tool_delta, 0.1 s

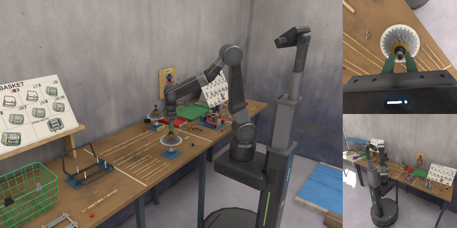R -8 636 1341, 0 100 0, 17 0 -99, 25. Base. Camera 812, 0 38 93, 100 1 0

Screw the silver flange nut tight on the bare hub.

R500500500500500442500
